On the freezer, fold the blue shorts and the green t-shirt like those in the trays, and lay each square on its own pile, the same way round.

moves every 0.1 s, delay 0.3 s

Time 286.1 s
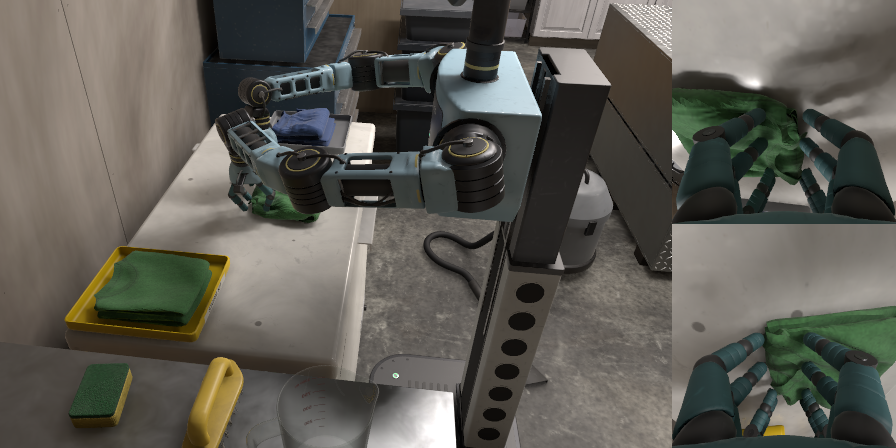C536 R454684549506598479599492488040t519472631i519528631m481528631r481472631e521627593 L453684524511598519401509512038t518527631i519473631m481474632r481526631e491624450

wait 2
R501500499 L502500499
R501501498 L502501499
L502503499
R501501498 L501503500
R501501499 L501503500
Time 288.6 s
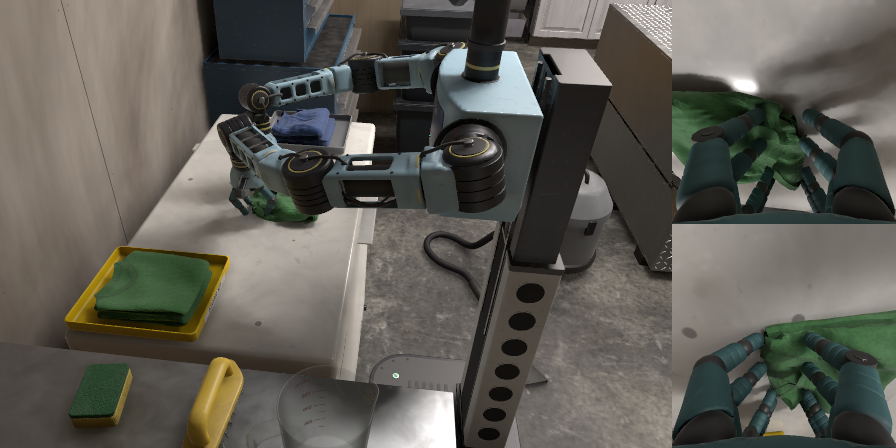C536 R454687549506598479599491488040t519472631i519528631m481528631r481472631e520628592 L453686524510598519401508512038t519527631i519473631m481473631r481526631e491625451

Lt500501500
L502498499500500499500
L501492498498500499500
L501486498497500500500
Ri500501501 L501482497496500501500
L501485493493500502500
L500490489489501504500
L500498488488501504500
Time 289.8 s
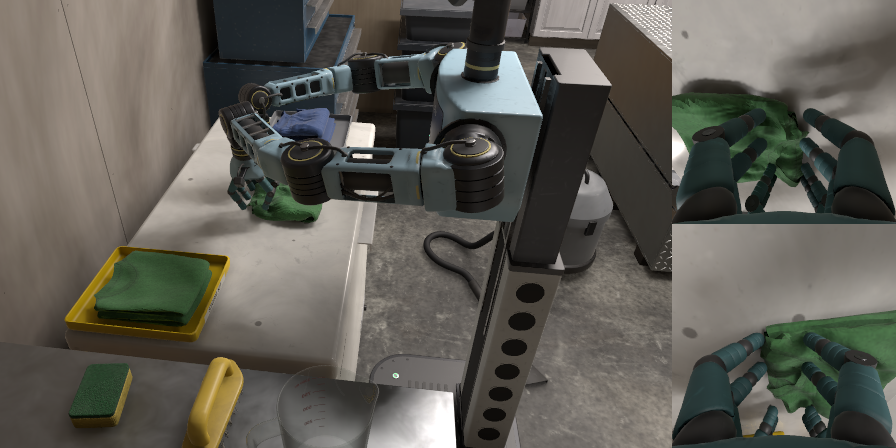C536 R454687549506598479599491488040t519472631i519528631m481528631r481472631e521628592 L453681521508599507401507512038t519528631i519473631m481473631r481526631e491621453

hold
hold
Lm500500501
hold
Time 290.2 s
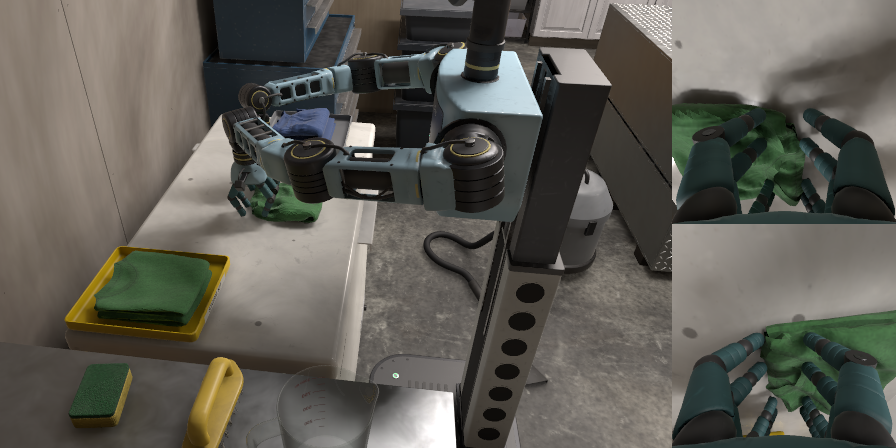C536 R454687549506598479599491488040t519472631i519528631m481528631r481472631e521628592 L452685520506600503401506512038t519528631i519473631m481473631r481526631e492622455

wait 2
L501501498
R501502499 Li500499500
L501502499
L501502499
hold
Ri500502501
L501502499
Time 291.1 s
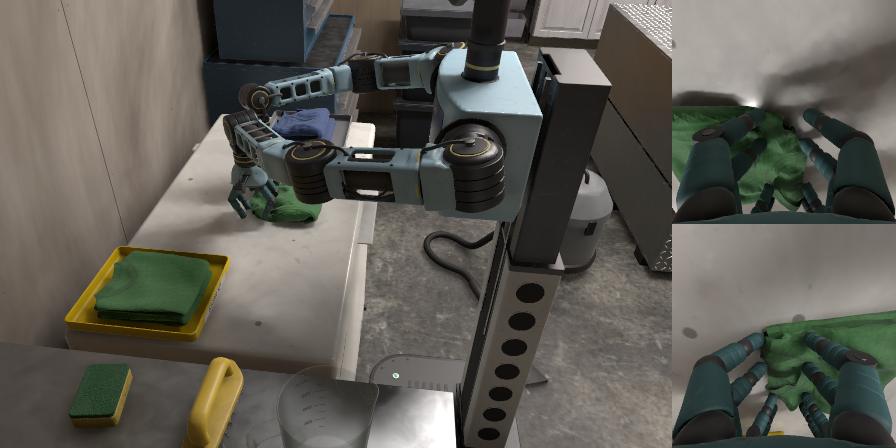C536 R454687549506598479599491488040t519472631i519528631m481528631r481472631e521628592 L452687520506600502401506512038t519528631i519473631m481473631r481526631e492622456

R501502498
hold
L501502498
hold
Ri500502500
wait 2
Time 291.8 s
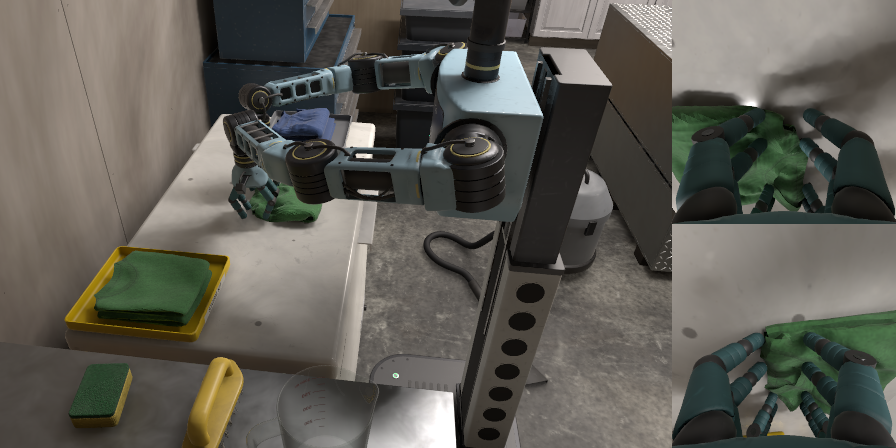C536 R454687549506598479599491488040t519472631i519528631m481528631r481472631e520628592 L453687520506600503401506512038t519528631i519473631m481473631r481526631e493623456

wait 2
Rt500504500i500498501m500497500r500504500 Lt500496500i500503500m500503500r500495499
Rt500505500i500496500m500495500r500505500 Lt500495500i500505500m500505500r500494500
R501502499 Lt500495500
Rt500505500i500495500m500495500r500505500 L500502499t500495500i500505500r500495500
Rt500505500m500495500r500505500 Lt500495500i500505500m500505500r500494500
Rt500505500m500495500r500505500 Lt500495500i500505500r500494500
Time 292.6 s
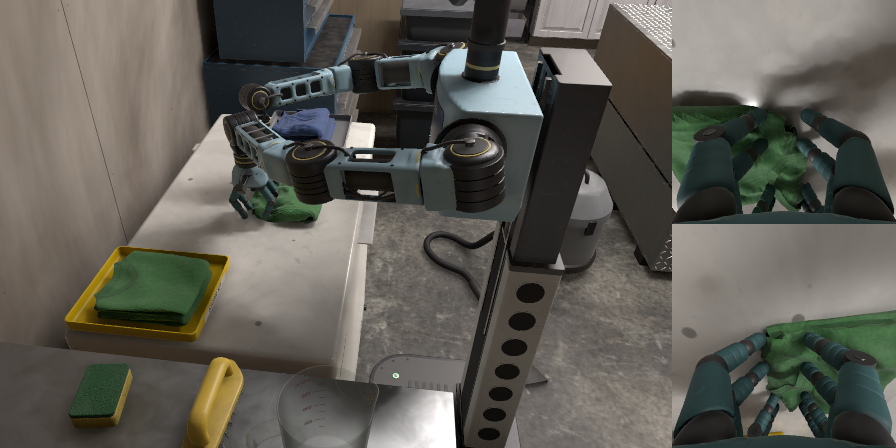C536 R454687549506598479599491488034t519476631i519527631m481525631r481476631e520628592 L453687520506600503401506512031t519523631i519476631m481475631r481522631e492623456

Rt500505500i500501500m500495500r500505500 Lt500495500i500505500m500499500r500494500
Rt500505500m500495500r500505500 Lt500495500i500505500m500499500r500494500
Rt500505500m500495500r500505500 Lt500495500i500505500r500494500
Rt500505500m500495500r500505500 Lt500495500i500505500r500494500
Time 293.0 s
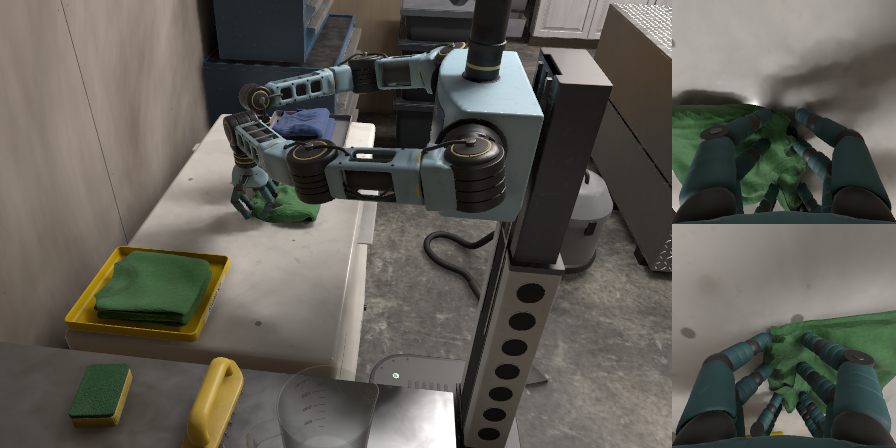C536 R454687549506598479599491488028t519481631i519525631m481520631r481481631e520628592 L453687520506600503401506512020t519518631i519481631m481477631r481516631e493623456

Rt500505500i500501501m500494500r500505500 Lt500495500i500505500m500499501r500494500
Rt500505500m500494500r500505500 Lt500495500i500505500r500494500
Rt500505500m500494500r500505500 Lt500495500i500505500r500493500
Rt500505500m500493500r500506500 Lt499495500i500505500r500493499
